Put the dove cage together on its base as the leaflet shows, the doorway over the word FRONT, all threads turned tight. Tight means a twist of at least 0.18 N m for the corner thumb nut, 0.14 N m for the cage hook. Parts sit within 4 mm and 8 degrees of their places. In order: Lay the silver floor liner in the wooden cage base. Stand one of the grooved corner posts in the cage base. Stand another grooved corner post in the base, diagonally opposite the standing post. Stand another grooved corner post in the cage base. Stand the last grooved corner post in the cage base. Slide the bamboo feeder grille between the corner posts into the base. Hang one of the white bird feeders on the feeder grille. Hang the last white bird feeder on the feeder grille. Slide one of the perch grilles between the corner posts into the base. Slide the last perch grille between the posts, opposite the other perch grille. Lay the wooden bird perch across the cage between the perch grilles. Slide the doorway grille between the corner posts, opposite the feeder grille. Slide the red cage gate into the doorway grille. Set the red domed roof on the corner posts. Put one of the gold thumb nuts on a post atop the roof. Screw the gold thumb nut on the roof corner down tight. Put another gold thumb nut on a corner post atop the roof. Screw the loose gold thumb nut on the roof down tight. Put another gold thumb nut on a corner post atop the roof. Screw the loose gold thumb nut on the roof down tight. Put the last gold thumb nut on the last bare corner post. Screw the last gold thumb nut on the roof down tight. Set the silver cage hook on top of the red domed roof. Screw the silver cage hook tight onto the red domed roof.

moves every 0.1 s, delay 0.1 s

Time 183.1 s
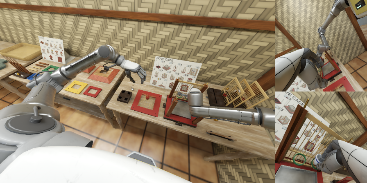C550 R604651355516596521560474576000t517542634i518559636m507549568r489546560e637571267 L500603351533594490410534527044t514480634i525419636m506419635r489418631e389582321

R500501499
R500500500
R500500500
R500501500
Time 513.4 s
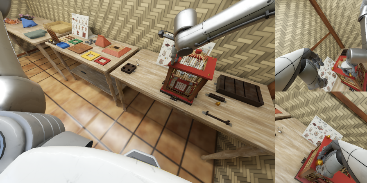C550 R554578368499600500562501579016t516534634i526567635m506566635r489546560e590485284 L509502375531594513413534465042t514478634i525420635m507420635r489420631e402502324

R499498499500521499500t501522492
Rt501523492m500492496
Rt501523491
Rt501523491
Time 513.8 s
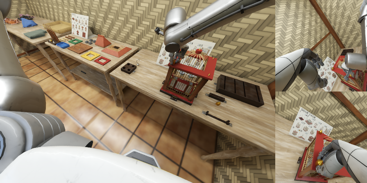C550 R554578368500600499580501560016t516534634i526567635m506566634r489546560e581485287 L509502375532594513413534465042t514478634i525420635m507420635r489420631e402502323

Rt501519494i498488496m500493497
Rt500507498i499495499m500497499
R499498500500498500500t500499500i500501500m499500500
R499498500500496500500m500501500
R499498499501494500500t500499500
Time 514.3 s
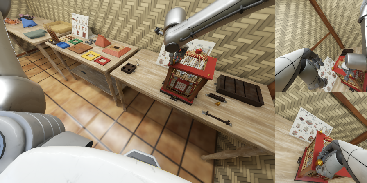C550 R554578368500600499579500561018t516533634i526568636m506566635r489546560e581485287 L509502375532594513413534465042t514478634i525420635m507420635r489420631e402502324

R500497499501489500500i500501500m501501500e507498497
R500495498500482500500t500498500i500502500m500502500
R501495498500470500500t499495500i500505500m500505500r500499503
R501496498500458501500t499496500m500505499r500499506
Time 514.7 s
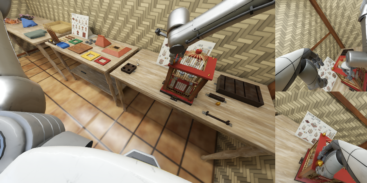C550 R553577368501600500567500574022t515532634i526570636m507570635r489546560e584484285 L509502375532594513413534465042t514478634i525420635m507420635r489420631e402502323

R502497498500452501500i499502500r500499506e545511484
R503499498500452501500m500501500r500499506
R502499498500455501500r500499505e531512489
R502499499500459501500r500499504
